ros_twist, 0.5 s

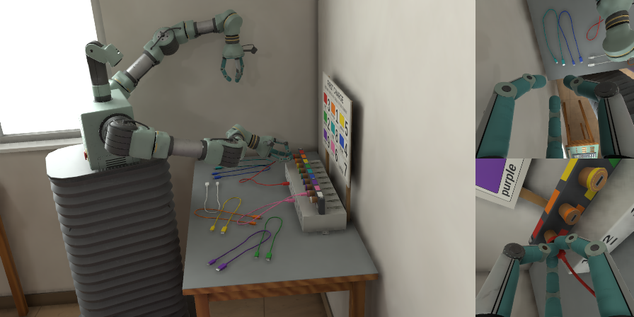R 723 -80 112, 84 -32 -44, -41 15 -90, 1, tips 0 -2 138, 11 2 143, -12 2 143. L 600 178 406, 0 0 -100, 0 -100 0, 30, tips 0 23 147, 20 -11 147, -20 -11 147. Camera -118 -1737 902, 32 86 -39, 93 -37 -7

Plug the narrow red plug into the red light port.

right_twist: {linear: {x: -0.003, y: 0.000, z: 0.001}, angular: {x: 0.00, y: 0.00, z: 0.00}}
right_gripper: {position: 0.012}
right_thumb: {thumb_x: 0.000, thumb_y: -0.014, thumb_z: 0.004}
right_index: {index_x: 0.022, index_y: 0.011, index_z: 0.007}
right_middle: {middle_x: -0.021, middle_y: 0.011, middle_z: 0.006}
left_twist: {linear: {x: -0.003, y: 0.000, z: 0.000}, angular: {x: 0.00, y: 0.00, z: 0.00}}
left_gripper: {position: 0.031}
left_thumb: {thumb_x: 0.000, thumb_y: 0.000, thumb_z: 0.000}
left_index: {index_x: 0.000, index_y: 0.000, index_z: 0.000}
left_middle: {middle_x: 0.000, middle_y: 0.000, middle_z: 0.000}
